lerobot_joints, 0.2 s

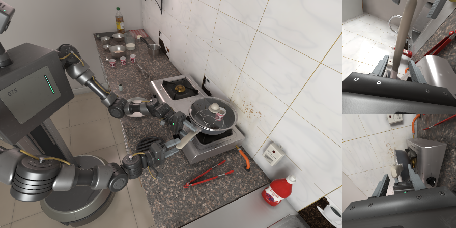R joints 88 4 -132 61 32 -8 -164, 750 105 209, 58 81 -7, -3 -6 -100, 55. L joints 36 4 7 77 -33 -21 111, 796 213 193, 92 -39 -3, -8 -14 -99, 55. Torso joints 726. Camera 862 -353 866, -22 68 -70, 93 36 6
{"right_j1.pos": 87.7, "right_j2.pos": 4.0, "right_j3.pos": -131.5, "right_j4.pos": 61.1, "right_j5.pos": 32.5, "right_j6.pos": -7.9, "right_j7.pos": -163.6, "right_grip.pos": 50, "left_j1.pos": 35.7, "left_j2.pos": 4.4, "left_j3.pos": 6.9, "left_j4.pos": 77.3, "left_j5.pos": -33.4, "left_j6.pos": -21.5, "left_j7.pos": 111.2, "left_grip.pos": 50, "t1.pos": 725.5}

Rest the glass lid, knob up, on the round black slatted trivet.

{"right_j1.pos": 90.3, "right_j2.pos": 10.0, "right_j3.pos": -133.1, "right_j4.pos": 71.5, "right_j5.pos": 34.9, "right_j6.pos": -11.2, "right_j7.pos": -167.1, "right_grip.pos": 50, "left_j1.pos": 31.1, "left_j2.pos": 5.1, "left_j3.pos": 7.7, "left_j4.pos": 87.8, "left_j5.pos": -36.8, "left_j6.pos": -25.3, "left_j7.pos": 114.3, "left_grip.pos": 50, "t1.pos": 725.6}
